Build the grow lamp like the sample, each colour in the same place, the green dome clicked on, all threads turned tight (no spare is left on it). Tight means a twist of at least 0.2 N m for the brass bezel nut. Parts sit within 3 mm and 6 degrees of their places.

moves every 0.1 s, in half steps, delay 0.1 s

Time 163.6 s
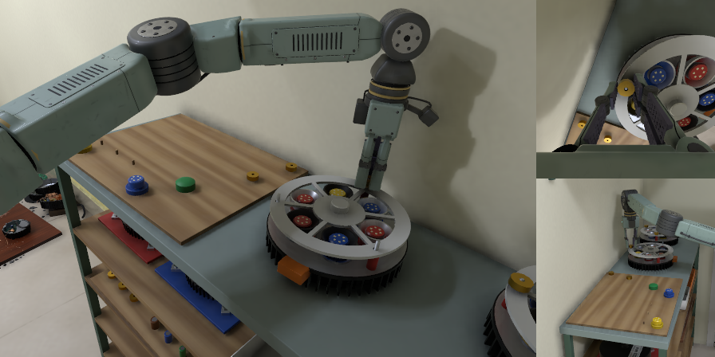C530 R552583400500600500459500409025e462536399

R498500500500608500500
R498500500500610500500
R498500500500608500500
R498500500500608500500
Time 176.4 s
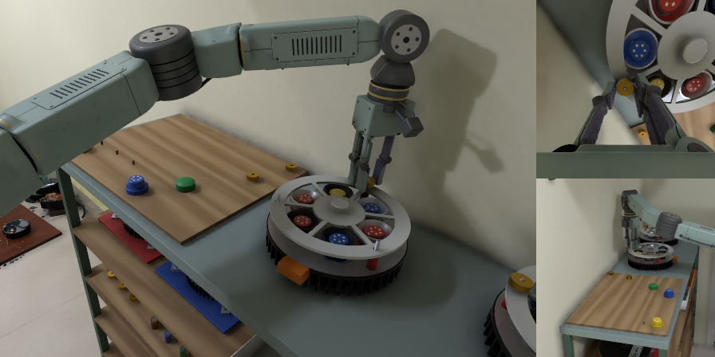C530 R552583400500600500411500455030e463538399

R500500500500390500500
R500500500500392500500
R500500500500394500500
R500500500500408500492
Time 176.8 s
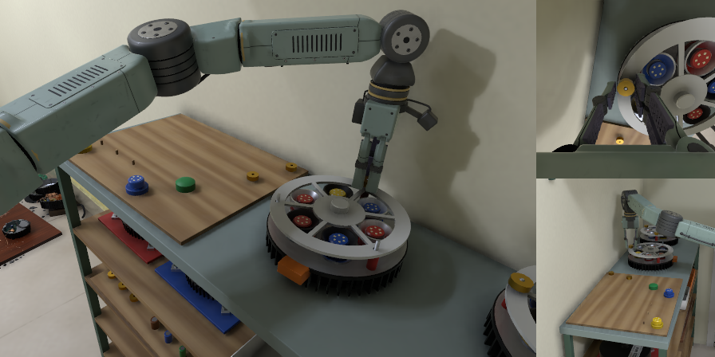C530 R552583400500600500478500402030e462535399

R500500500502478500500
R500500500500556500500
R500500500500598500500
R500500500500610500500
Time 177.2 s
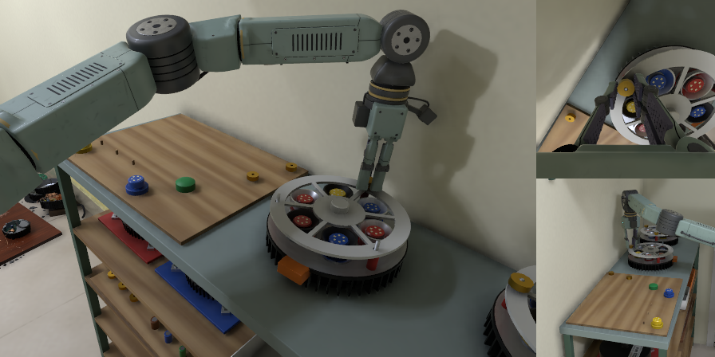C530 R552583400500600500487500401025e462535399

R500500500500608500496
R498500500500608500500
R498500500500608500500
R498500500500608500500
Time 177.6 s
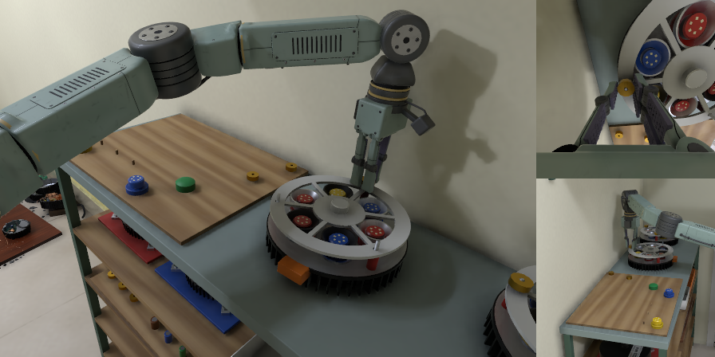C530 R552583400500600500421500439025e462537399

R498500500500608502500
R498500500500606502500
R498500500500606502500
R496500501500608500500
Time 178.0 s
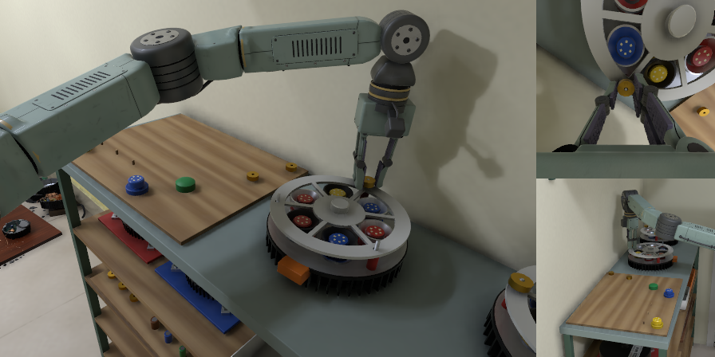C530 R552583400500600500401500512025e463539400

R496500501500608500500
R496500501500608502500
R496500501500606502500
R497500503500594502510
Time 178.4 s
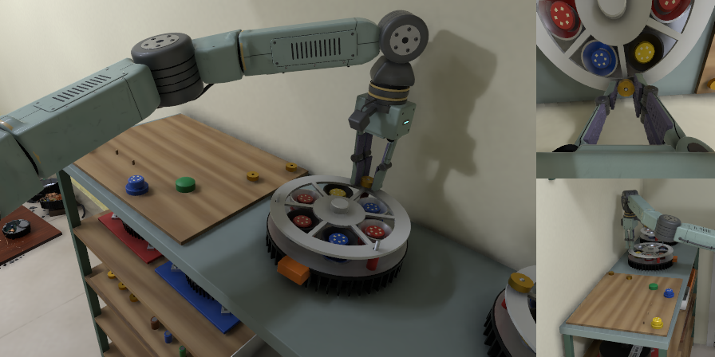C530 R552584400501600500447500585025e463541400

R497500503500522502506
R497500503500440502500
R500500500500400500500
R502500500500392500500
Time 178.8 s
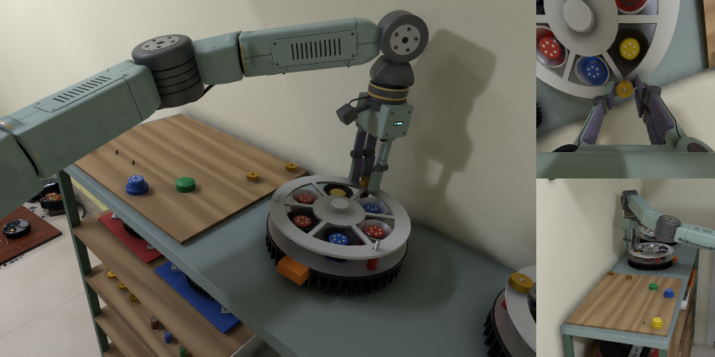C530 R551584400500600500454500589031e463541400

R500500500500392500500
R500500500500392500500
R500500500500394500500
R500500500500392500500
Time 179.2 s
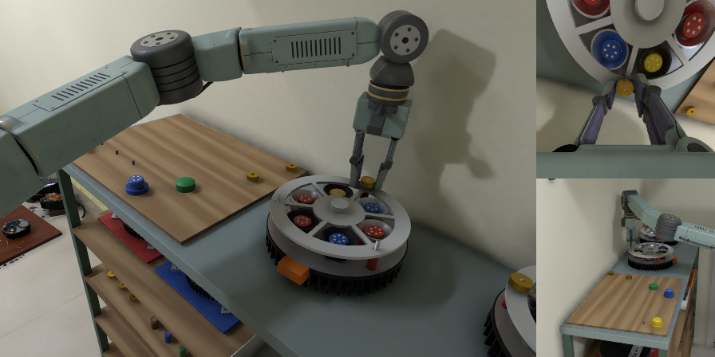C530 R551584400500600500405500531031e463540400

R500500500500394500500
R500498500500392500500
R500498500500392500500e500498500
R500500500500392500500
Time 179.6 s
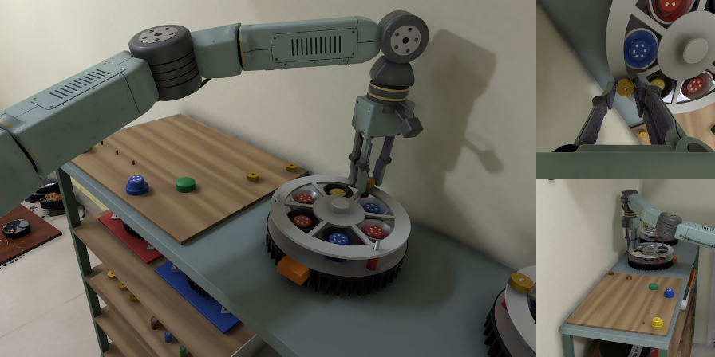C530 R552583400500600500416500446031e463538399

R500502500500392500500
R500500500500392500500
R500498500500394500500
R500500500500398500500
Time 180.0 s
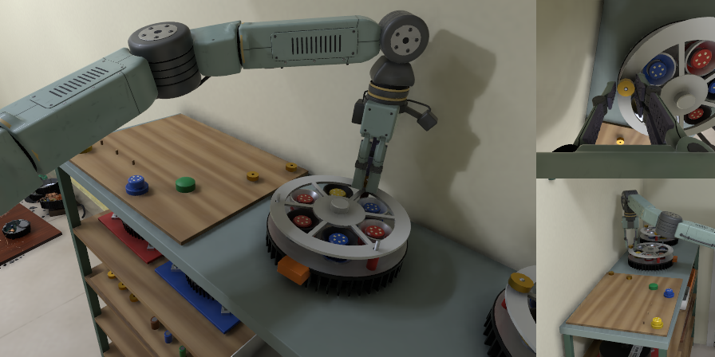C530 R552584400500600500468500405031e462537399

R500502500500434500500
R500500500
hold
hold
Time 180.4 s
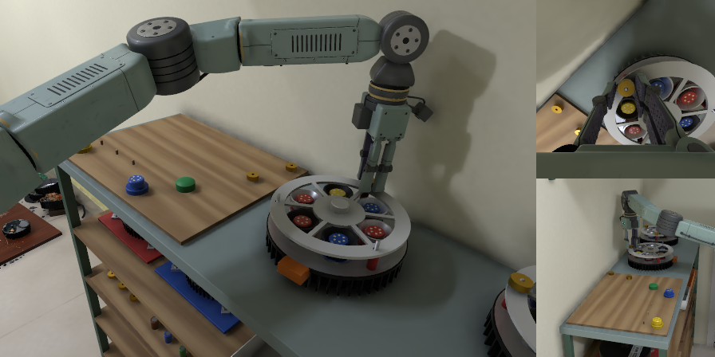C530 R552584400500600500516500401031e462535399

R500500500500544500491
R500500500500586500500
R500500500500608500500
R500500500500606500500
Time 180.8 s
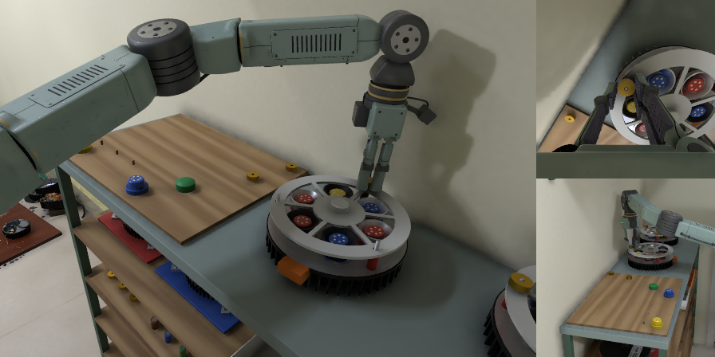C530 R552583400500600500476500403025e462537399

R500500500500606500500
R500500500500608500500
R498500500500608500500
R498500500500606500500
